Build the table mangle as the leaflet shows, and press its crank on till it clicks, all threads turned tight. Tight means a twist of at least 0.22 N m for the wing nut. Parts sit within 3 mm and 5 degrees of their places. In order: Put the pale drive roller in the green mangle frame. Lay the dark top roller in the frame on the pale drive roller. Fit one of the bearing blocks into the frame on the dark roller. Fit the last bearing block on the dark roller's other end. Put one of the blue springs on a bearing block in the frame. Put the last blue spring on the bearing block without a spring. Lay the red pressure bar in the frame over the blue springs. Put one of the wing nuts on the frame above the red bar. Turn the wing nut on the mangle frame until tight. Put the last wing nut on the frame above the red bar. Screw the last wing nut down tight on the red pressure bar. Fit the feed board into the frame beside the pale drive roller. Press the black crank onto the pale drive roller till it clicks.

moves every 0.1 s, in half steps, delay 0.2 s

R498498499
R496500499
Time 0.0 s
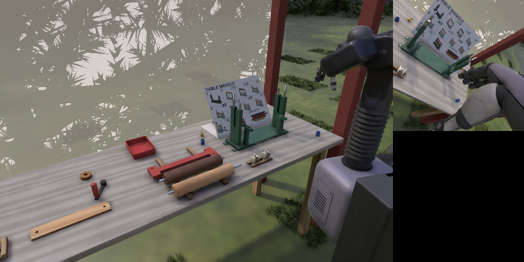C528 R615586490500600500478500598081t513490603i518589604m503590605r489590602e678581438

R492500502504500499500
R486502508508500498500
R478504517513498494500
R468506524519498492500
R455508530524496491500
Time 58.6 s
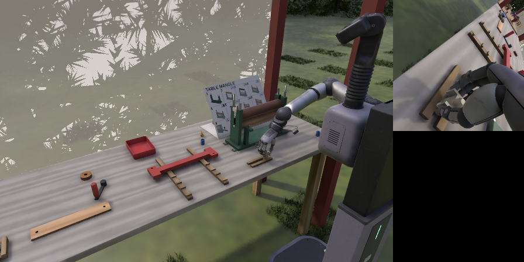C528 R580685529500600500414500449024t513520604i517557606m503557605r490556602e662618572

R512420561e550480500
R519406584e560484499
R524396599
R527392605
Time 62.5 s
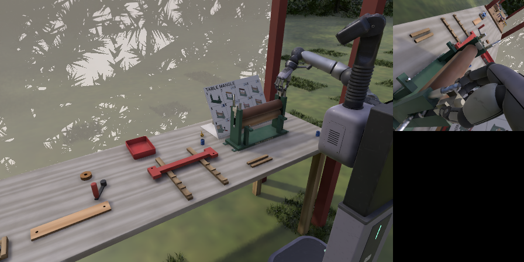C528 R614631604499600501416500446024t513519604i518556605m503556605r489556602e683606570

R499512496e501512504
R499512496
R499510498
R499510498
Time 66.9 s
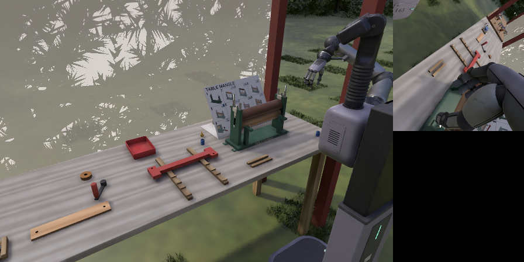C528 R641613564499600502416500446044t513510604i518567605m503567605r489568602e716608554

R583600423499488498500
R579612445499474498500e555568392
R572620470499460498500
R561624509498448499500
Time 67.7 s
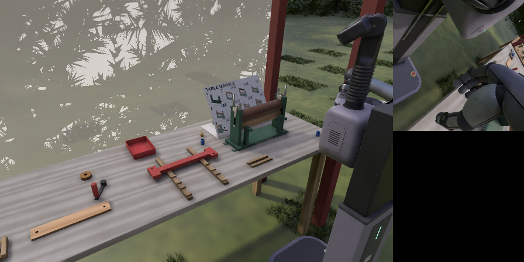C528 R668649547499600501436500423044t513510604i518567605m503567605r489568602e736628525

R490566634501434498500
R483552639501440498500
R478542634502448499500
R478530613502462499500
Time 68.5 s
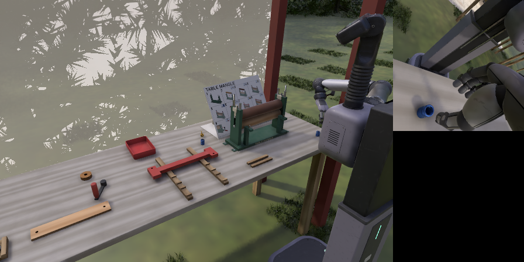C528 R667671587500600498498498400044t513510604i518567605m503567605r489568602e713618558

hold
hold
hold
R499514490502500501500
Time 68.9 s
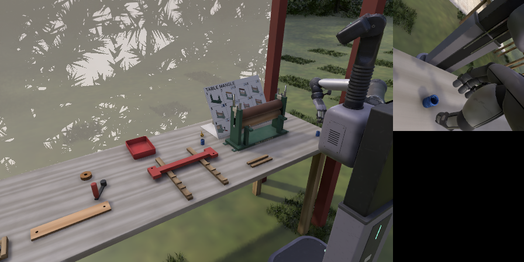C528 R666672590500600499501499400044t513510604i518567605m503567605r489568602e710617560

R499532482
R499550477
R500558479
R500558485
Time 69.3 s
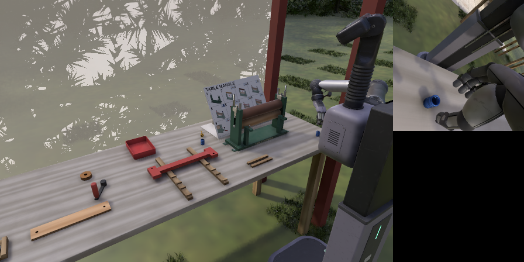C528 R666677588500600500501500400044t513510604i518567605m503567605r489568602e711618559

R500554492502500499500
R499544496
R498534499e495514506
R498520499
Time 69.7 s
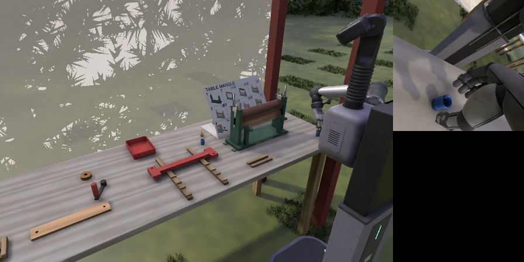C528 R666685587500600501501501400044t513510604i518567605m503567605r489568602e711620559

hold
hold
R499498498
hold
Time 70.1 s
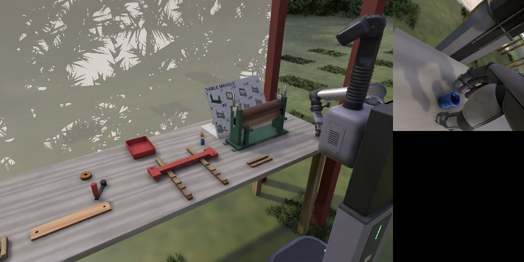C528 R666689587500600501501501400044t513510604i518567605m503567605r489568602e711622560

Rt500506500i500496500m500496500r500496500
Rt500514500i500488500m500488500r500488500
Rm500488500r500488500
Rt500512500i500489500m500488500r500488500
Rt500502500i500499500m500499500r500494500
Rt501506498i499497499m500499499r500495500
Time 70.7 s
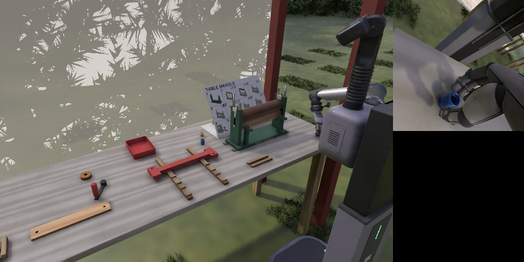C528 R666689587500600501501501400021t513523605i518557605m503556605r489557602e711622560

Rt501509497i499496499m501498499
Rt501509497
R499496498t500505499i500495499r500499500
R498482499m500496499r500499500
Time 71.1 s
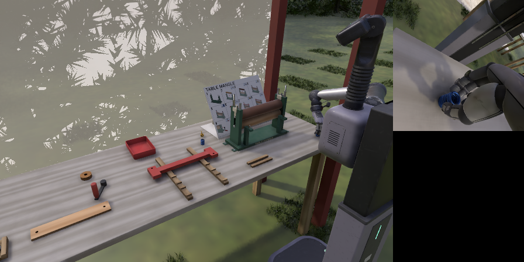C528 R666689587500600501501501400016t513527604i517555605m503555605r489551602e711622560

R498462499500502500500
R493430498500508500500t500507498i500495499r500498500
R487406498500516500500
R475388495500524500500
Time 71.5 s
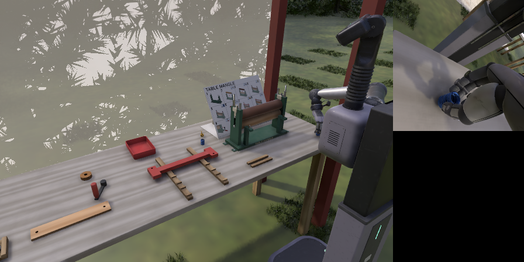C528 R666687587500600501500501400015t513526604i518554605m503554605r489550602e711621559

R463380494498532501500
R441376493498538501500
R425378493500542500500t500509498i499495499m500496499
R406386493499546498500t501510497i499494498e468472520
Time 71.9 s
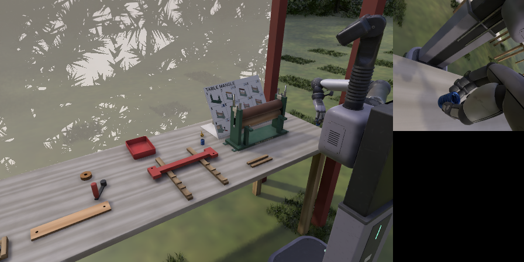C528 R662669586500600501487501401015t513526604i518554605m503554605r489548602e713617558

R393396492500548500500t501511497i500493498m500495498
R381410492498548501500i500493498
R372418492498546501500
R365428497498542501500
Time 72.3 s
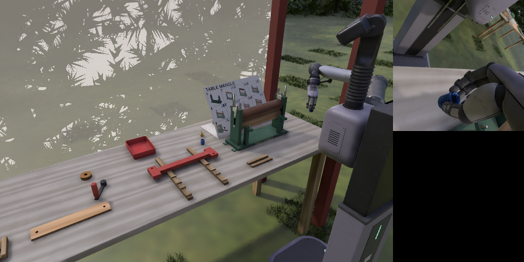C528 R647648585500600501461501408014t513527604i518553605m503554605r489548602e709612560

R362434500500536500500
R360440507501526502500
R364444512
R375446521501506502500
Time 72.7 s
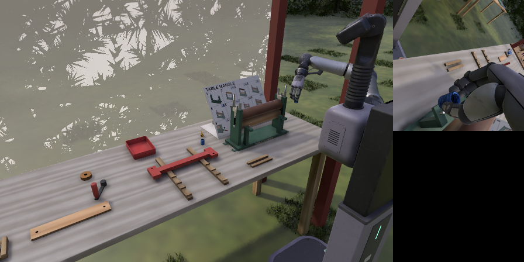C528 R622634585501600500437501422014t513526604i518553605m503553605r489548602e692602567

R397450531
R433454541
R470458547
R511464551
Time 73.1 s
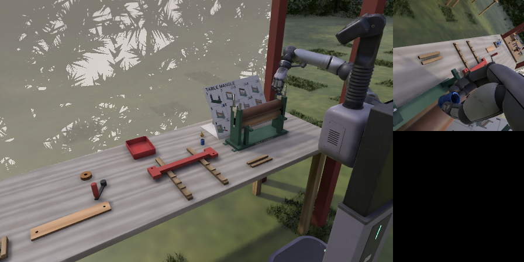C528 R602626589500600500434500425014t513526604i518553605m503553605r489548602e675598568

R538472551t500507498i499496499m501497499
R557484550
R563496544
R556512533e523516506
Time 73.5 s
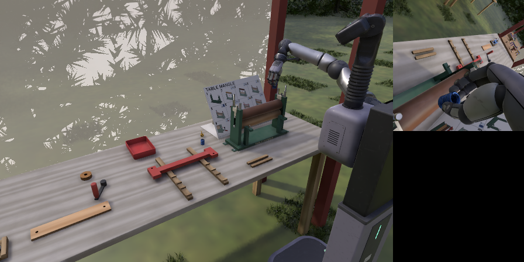C528 R601619598500600500434500425014t513526604i518553605m503553605r489548602e664596568

R544528522
R526542511
R513546502
R504534499
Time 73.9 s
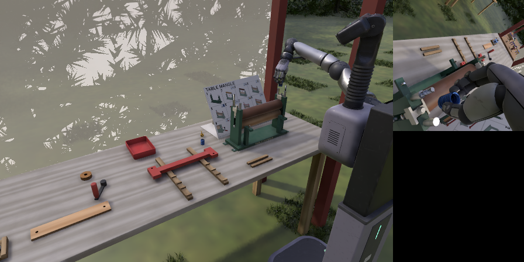C528 R611621605500600500434500425015t513526604i517554605m504554605r489548602e667598569

hold
hold
hold
R499498496
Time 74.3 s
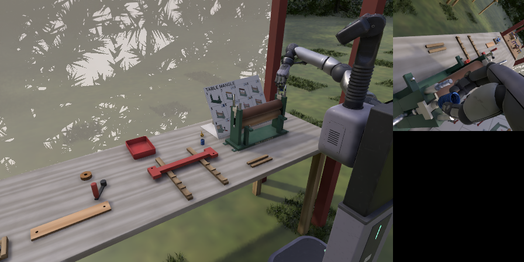C528 R613627606500600500434500425015t513526604i517554605m504554605r489548602e671600569

hold
R499502496498500499500
R499504498
R499508498496500499500
R499508498496500499500
R499508496
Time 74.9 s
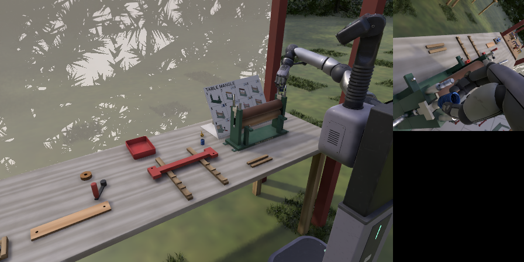C528 R613628605500600499434499425015t513526604i517554605m504554605r489548602e671601570

R499510496
R499510496
R499510498
R499510498
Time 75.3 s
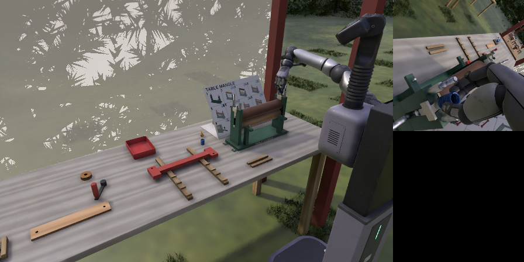C528 R613630605501600497434498425015t513526604i517554605m504554605r489548602e670602570

R499510498498500501500
R499510496
R499510496
hold
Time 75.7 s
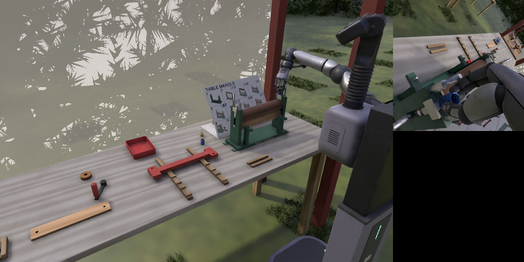C528 R613632605501600496434498425015t513526604i517554605m504554605r489548602e671603570

hold
Rt500508498i500494498
Rt500509498
Rt500510497i500493498m500496498
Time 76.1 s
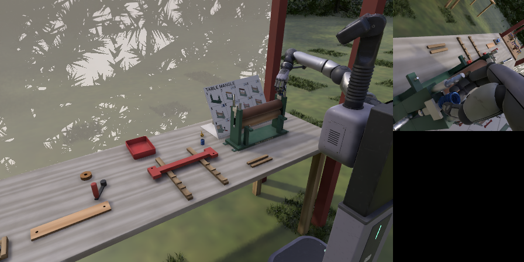C528 R613633605500600496434497425015t513526604i517554605m504554605r489548602e671603570

Rt500508498i500495499m500497499
Rt500503500i500499500m500499500
Rt500499500i500501500m500501500r500501500
Rt500498500i500502500m500503500r500503500
Rt500497500i500504500m500504500r500504500
Rt500496500i500505500m500505500r500505500
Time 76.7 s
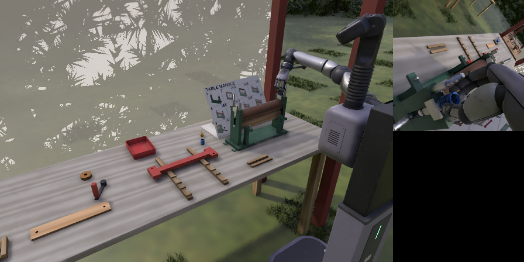C528 R613633605500600496434497425016t513525605i518554605m503554605r489548602e671603570

Rt500491500i500508500m500508500r500510500
Rr500511500
Rr500510500
R499498498i500502500
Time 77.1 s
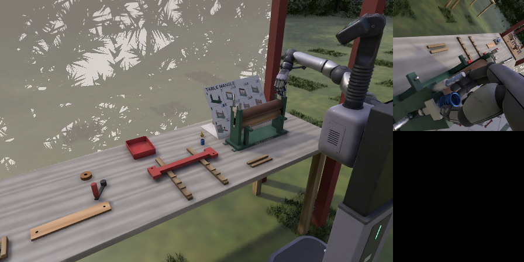C528 R613634605500600496434497425030t513518605i518561605m503561605r489557602e671603570

hold
hold
R499494498
R499478496
R497460497502502499500
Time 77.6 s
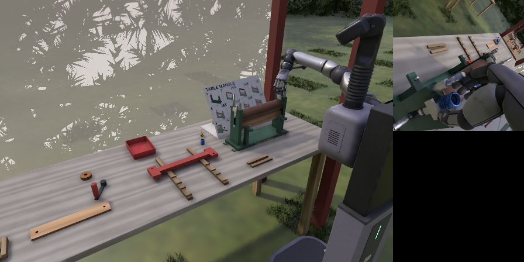C528 R613634605500600496434497425037t512515604i518564605m503564605r489565602e671603570

R489450497502508499500
R479450498502516499500
R463452496500526500500
R453456489500536500500
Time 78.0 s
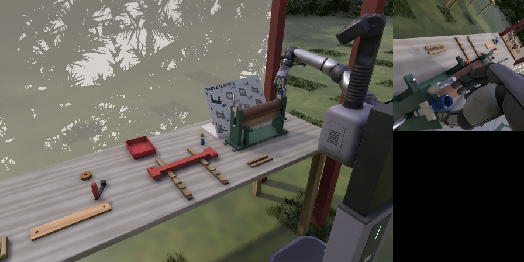C528 R612628605501600497433498426037t512515604i518564605m503564605r489565602e669601570

R451462477502544499500
R458470465501548498500e544482493
R472480448501554498500e570484491
R482488434502556499500
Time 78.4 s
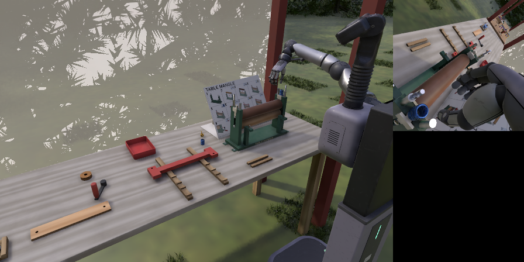C528 R605621604500600497420498440037t512515604i518564605m503564605r489565602e668597568

R498496423502558499500
R509504420500556500500
R515510425500546500500
R516512435501534502500
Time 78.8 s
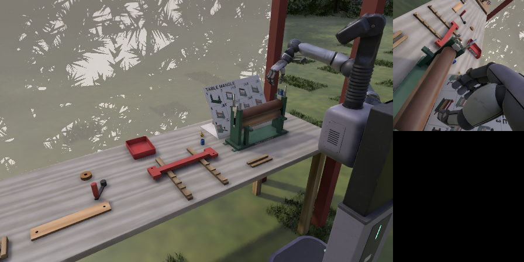C528 R602619595501600498405501470037t512515604i518564605m503564605r489565602e682594566

R510508457500520500500
hold
hold
hold
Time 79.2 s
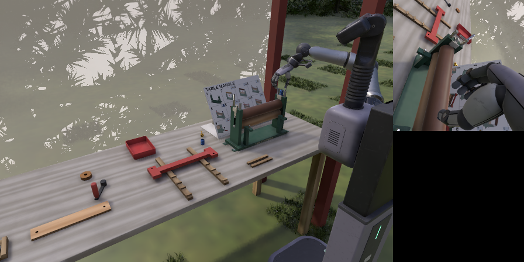C528 R604620583500600499400500494037t512515604i518564605m503564605r489565602e694592561

hold
B500501500
B500507500
B500517500
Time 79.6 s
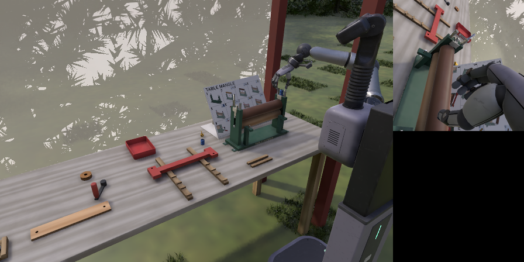C528 R604620583500600498400500495037t512515604i518564605m503564605r489565602e695592561

R494498495500500500500 B500530499
R492498494 B500541499
B500551499
B500558500
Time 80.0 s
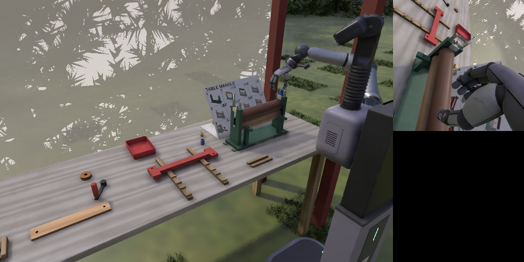C528 R599621580500600498400500495037t512515604i518564605m503564605r489565602e689592558

B500562499
B501564499
B501565499
B500562499
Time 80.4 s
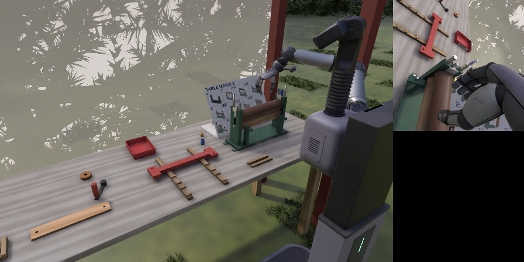C528 R578620567500600498400500495037t512515604i518564605m503564605r489565602e668592545

B500557499
B500549500
B500539500
B500528500
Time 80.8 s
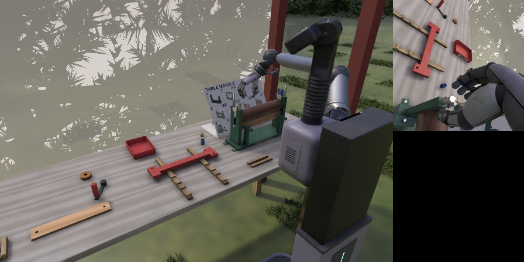C528 R555620554500600498400500495037t512515604i518564605m503564605r489565602e646592532

B500517500
hold
hold
hold
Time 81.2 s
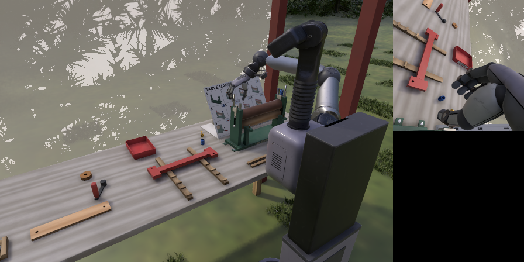C528 R543620547500600498400500495037t512515604i518564605m503564605r489565602e634592525

hold
hold
R489520497500506500500
R484546503500514500500
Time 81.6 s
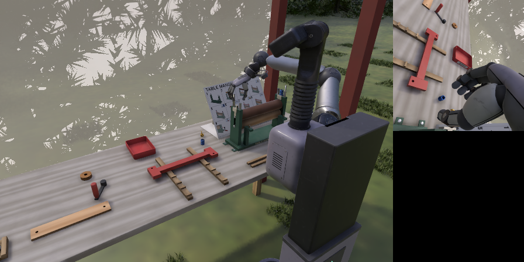C528 R544620548500600498400500495037t512515604i518564605m503564605r489565602e634592525

R469582509502530499500
R454604514502546499500
R441614520502558499500e460494512
R434610524502564499500
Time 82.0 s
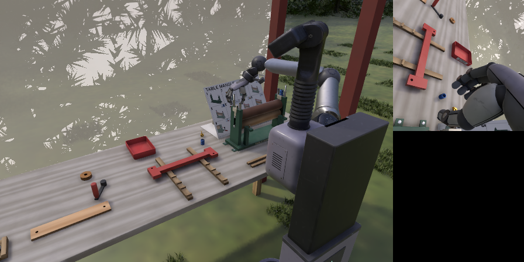C528 R542627548500600498400500503037t512515604i518564605m503564605r489565602e634593526

R429602528502566499500
R424594531502566499500
R417586537502568501500e374482504
R413582543502568501500
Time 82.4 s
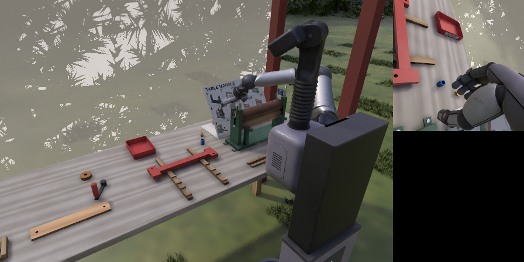C528 R531647552501600498408501539037t512515604i518564605m503564605r489565602e624590528

R406580547502566501500
R402576548504560501500
R411562544504546501500
R429544534502532501500
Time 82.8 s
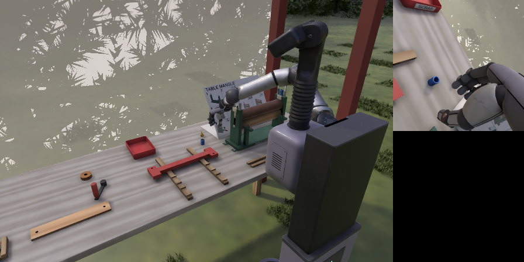C528 R516662560501600498431502572037t512515604i518564605m503564605r489565602e600589528

R458524519
hold
hold
hold
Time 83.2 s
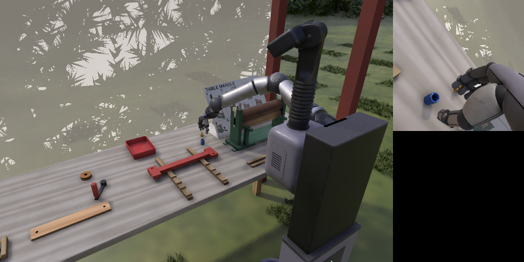C528 R503672566501600499448501586037t512515604i518564605m503564605r489565602e582597527

hold
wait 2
R501496498
hold
hold
